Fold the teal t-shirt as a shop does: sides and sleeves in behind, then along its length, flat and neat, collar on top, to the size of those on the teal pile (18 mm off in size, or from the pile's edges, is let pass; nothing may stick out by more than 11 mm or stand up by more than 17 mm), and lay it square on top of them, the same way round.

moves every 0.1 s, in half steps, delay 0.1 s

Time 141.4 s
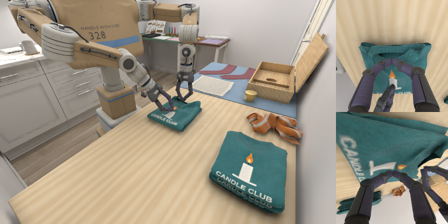C534 R504603409560580504538467587000t500494645i500507646e418522380 L521602431494600492582500442000t500508645i500495646e530510486

R498508502500502502500 L496506504
R498510500 L496506502
R496508500 L498506502
R496508500 L496506502
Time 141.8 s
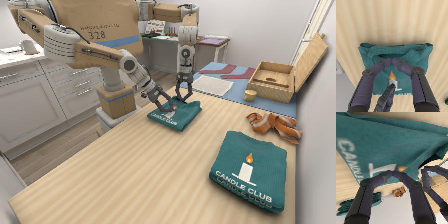C534 R504605409559580504539467586000t500494645i500507646e418524381 L520603431494600492582500442000t500508645i500495646e530512485

R496508500 L496504502
R498510502 L496506502
R498508500 L498508502
R498508500t500507497i500490495 L498508502
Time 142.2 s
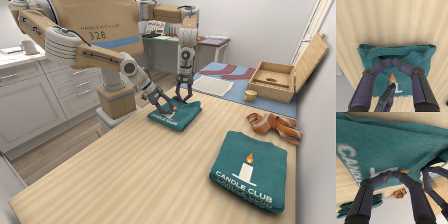C534 R504608409559580504539467586000t500494645i500507646e418525382 L520605431494600492582500442000t500508645i500495646e530513485

R496508500t500517491i500476486 L496508502t500498499
R496506502t500526484i500465475 L496508502
R498504502i500464475 L496508502t500489495i500515492
R498502502 L498508502t500479489i500529482
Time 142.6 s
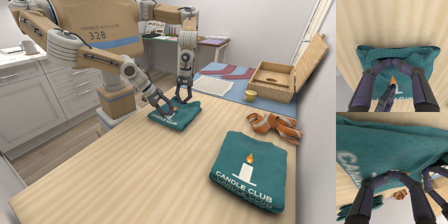C534 R503610409559580504539467586000t500497644i500506645e418527382 L520608432494600492582500442000t500508645i500495646e529514485

R498502500t500524485 L498508502t500474484i500535474
R498502500
R498504502t500525485i500463475
Lt500476485
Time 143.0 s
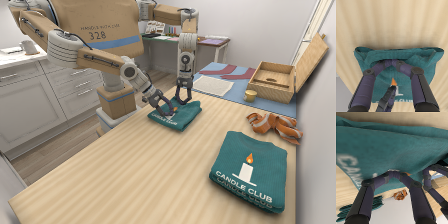C534 R504611409559580504539467586000t500497644i500507646e418527383 L520610432494600492582500442000t500505644i500496645e529515485

R496502502 Li500536474
R498496502i500462474 Lt500475485
R498496502
hold
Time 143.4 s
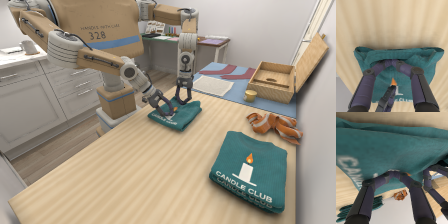C534 R504611409559580504539467586000t500498645i500507646e418527382 L520610432494600492582500442000t500505644i500495645e529515485

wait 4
L500498504
L504498506
L505498510
L505498510
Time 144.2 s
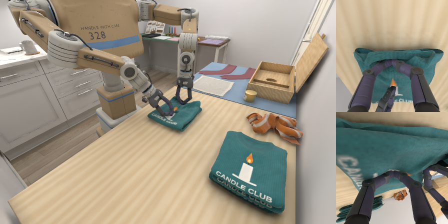C534 R504611409559580504539467586000t500498645i500507646e418527382 L521610433494600492582500442000t500505644i500495645e530515486

L505498510
L505498512
L505498512
L507498512
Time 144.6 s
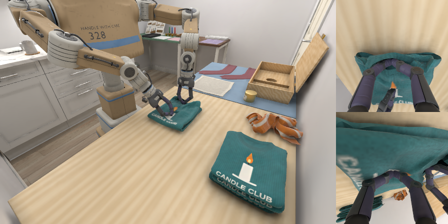C534 R504611409559580504539467586000t500498645i500507646e418527382 L523610435494600492582500442000t500505644i500495645e531515488

L505498510
L505498510
L505498510
L505498510
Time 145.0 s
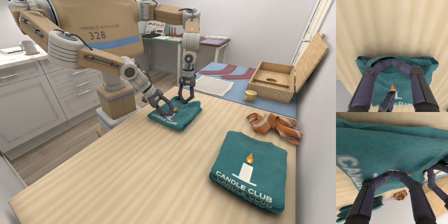C534 R504611409559580504539467586000t500498645i500507646e418527382 L525610437494600492582500442000t500505644i500495645e532515490

L503498510
L502498508
hold
hold
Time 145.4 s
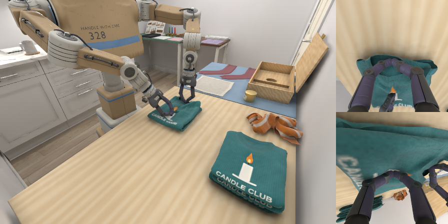C534 R504611409559580504539467586000t500498645i500507646e418527382 L525610438494600492582500442000t500505644i500495645e533515491

L498496502
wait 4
L498498500498500502500t500476485i500536475
Lt500483490i500527483
Lt500499498i500506496
L498496502t500510501i500491500
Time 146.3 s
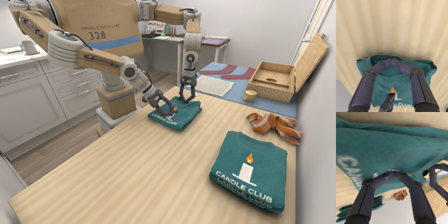C534 R504611409559580504539467586000t500498645i500507646e418527382 L526610438493599491582500442000t500505645i500495646e533515492

Lt500510501i500489501
hold
Lt500503501
Lt500503501i500495501
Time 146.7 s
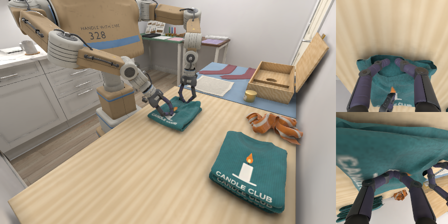C534 R504611409559580504539467586000t500498645i500507646e418527382 L526610438493599491582500442014t500516646i500486646e533515492

Lt500503500
hold
Li500499500
Lt500503500i500497500
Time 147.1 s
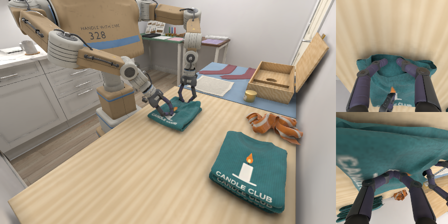C534 R504611409559580504539467586000t500498645i500507646e418527382 L526610438493599491582500442021t500519646i500482647e533515492

L500498502
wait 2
Lt500503500i500497500
L498496500
hold
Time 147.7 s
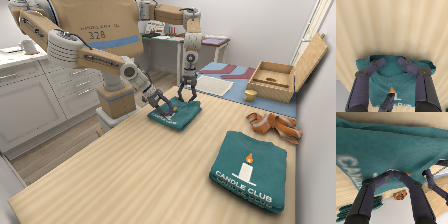C534 R504611409559580504539467586000t500498645i500507646e418527382 L526610438493599491582500442028t500523646i500478647e533515492

hold
Lt500503500i500497500
L498496502
Lt500502500
hold
Lt500503500i500497500
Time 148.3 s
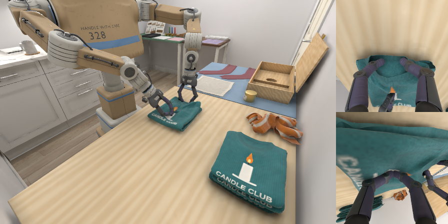C534 R504611409559580504539467586000t500498645i500507646e418527382 L526610438493599491582500442036t500527646i500475647e533515492

hold
L500498502t500502500
hold
Lt500503500i500496500
hold
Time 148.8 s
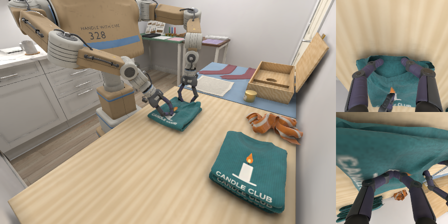C534 R504611409559580504539467586000t500498645i500507646e418527382 L527610438493599491582500442041t500529646i500472647e534515493

Lt500502500
hold
Lt500503500i500497500
hold
hold
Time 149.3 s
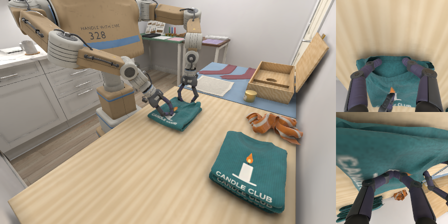C534 R504611409559580504539467586000t500498645i500507646e418527382 L527610438493599491582500442050t500534646i500467647e534515493

hold
Lt500503500i500497500
L500496500
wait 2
Lt500503500i500497500
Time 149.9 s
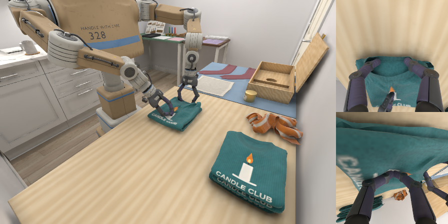C534 R504611409559580504539467586000t500498645i500507646e418527382 L527610438493599491582500442057t500537646i500464647e534515493

L498498502
hold
hold
Lt500503500i500496500
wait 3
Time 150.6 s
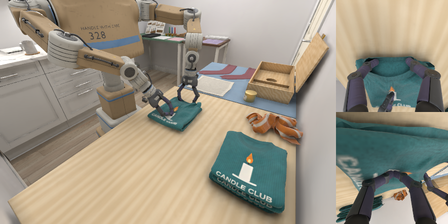C534 R504611409559580504539467586000t500498645i500507646e418527382 L527610438493599491582500442066t500541646i500459647e534515493

L498496502t500503500i500497500
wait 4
L500498500
hold
hold
